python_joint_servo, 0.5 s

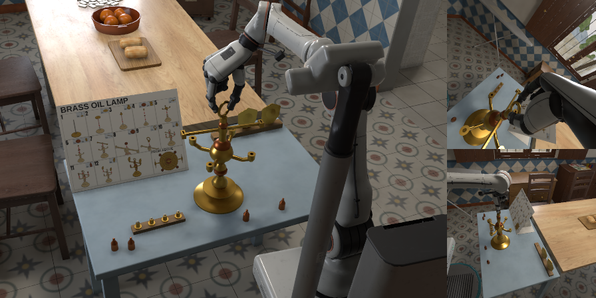R joints -6 12 83 6 101 -129, 562 187 1130, 8 0 -100, -15 99 -1, 8, tips 36 44 176, 32 90 179, 8 57 91, -14 54 84, -30 53 77. Torso joints 462. Camera -686 578 1975, 75 -24 -62, -27 -96 5
arm.servo_j([-0.109, 0.210, 1.448, 0.097, 1.760, -2.250])
arm.gripper.move(0.008)
arm.move_thumb(0.036, 0.044, 0.176)
arm.move_index(0.032, 0.090, 0.179)
arm.move_middle(0.008, 0.057, 0.091)
arm.move_ring(-0.014, 0.054, 0.084)
arm.move_little(-0.030, 0.053, 0.077)
torso.move(0.462)

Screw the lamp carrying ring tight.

arm.servo_j([-0.126, 0.347, 1.267, -0.101, 2.100, -2.678])
arm.gripper.move(0.004)
arm.move_thumb(0.028, 0.045, 0.176)
arm.move_index(0.032, 0.084, 0.177)
arm.move_little(-0.029, 0.054, 0.078)
